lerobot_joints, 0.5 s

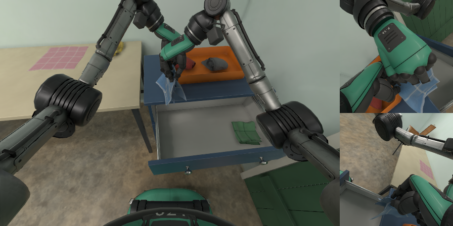R joints 64 15 -34 90 74 -99 -36, 507 -7 968, -2 0 -100, 1 100 0, 0, tips 15 33 124, 21 48 125, 3 48 126, -12 47 122, -28 49 109. L joints 76 3 -32 57 67 -97 -53, 595 -12 965, -2 0 -100, 1 100 0, 0, tips 11 -37 123, 22 -48 125, 3 -50 127, -13 -47 122, -28 -49 109. Torso joints 215. Base. Head 0 45. Camera 150 -1 1253, 58 0 -81, 0 -100 0
{"right_j1.pos": 64.2, "right_j2.pos": 15.3, "right_j3.pos": -34.4, "right_j4.pos": 89.8, "right_j5.pos": 73.9, "right_j6.pos": -98.5, "right_j7.pos": -36.0, "right_grip.pos": 0, "right_thumb_x.pos": 14.7, "right_thumb_y.pos": 33.4, "right_thumb_z.pos": 124.1, "right_index_x.pos": 21.0, "right_index_y.pos": 48.0, "right_index_z.pos": 124.9, "right_middle_x.pos": 3.0, "right_middle_y.pos": 48.4, "right_middle_z.pos": 125.6, "right_ring_x.pos": -12.4, "right_ring_y.pos": 47.4, "right_ring_z.pos": 122.3, "right_little_x.pos": -27.9, "right_little_y.pos": 49.1, "right_little_z.pos": 109.3, "left_j1.pos": 76.2, "left_j2.pos": 2.6, "left_j3.pos": -31.7, "left_j4.pos": 57.1, "left_j5.pos": 66.7, "left_j6.pos": -96.8, "left_j7.pos": -53.3, "left_grip.pos": 0, "left_thumb_x.pos": 10.5, "left_thumb_y.pos": -36.7, "left_thumb_z.pos": 122.6, "left_index_x.pos": 21.5, "left_index_y.pos": -48.5, "left_index_z.pos": 125.0, "left_middle_x.pos": 2.8, "left_middle_y.pos": -49.9, "left_middle_z.pos": 127.0, "left_ring_x.pos": -12.6, "left_ring_y.pos": -46.8, "left_ring_z.pos": 121.8, "left_little_x.pos": -27.7, "left_little_y.pos": -49.2, "left_little_z.pos": 109.1, "t1.pos": 214.6, "forward.pos": 0.0, "left.pos": 0.0, "turn_left.pos": 0.0, "pan.pos": 0.1, "tilt.pos": 45.1}

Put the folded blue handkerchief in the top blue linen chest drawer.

{"right_j1.pos": 64.3, "right_j2.pos": 15.1, "right_j3.pos": -34.6, "right_j4.pos": 90.0, "right_j5.pos": 73.7, "right_j6.pos": -98.5, "right_j7.pos": -35.6, "right_grip.pos": 0, "right_thumb_x.pos": 21.6, "right_thumb_y.pos": 78.4, "right_thumb_z.pos": 99.1, "right_index_x.pos": 18.0, "right_index_y.pos": 23.6, "right_index_z.pos": 111.4, "right_middle_x.pos": 5.7, "right_middle_y.pos": 34.7, "right_middle_z.pos": 117.5, "right_ring_x.pos": -12.2, "right_ring_y.pos": 47.4, "right_ring_z.pos": 121.9, "right_little_x.pos": -27.7, "right_little_y.pos": 49.8, "right_little_z.pos": 109.3, "left_j1.pos": 76.1, "left_j2.pos": 2.9, "left_j3.pos": -31.5, "left_j4.pos": 57.5, "left_j5.pos": 66.7, "left_j6.pos": -97.0, "left_j7.pos": -53.3, "left_grip.pos": 0, "left_thumb_x.pos": 20.6, "left_thumb_y.pos": -76.4, "left_thumb_z.pos": 99.7, "left_index_x.pos": 17.6, "left_index_y.pos": -23.3, "left_index_z.pos": 110.3, "left_middle_x.pos": 5.4, "left_middle_y.pos": -34.0, "left_middle_z.pos": 117.6, "left_ring_x.pos": -12.6, "left_ring_y.pos": -46.7, "left_ring_z.pos": 121.8, "left_little_x.pos": -27.7, "left_little_y.pos": -49.9, "left_little_z.pos": 109.1, "t1.pos": 214.6, "forward.pos": 9.4, "left.pos": -105.5, "turn_left.pos": -2.8, "pan.pos": 0.1, "tilt.pos": 45.0}
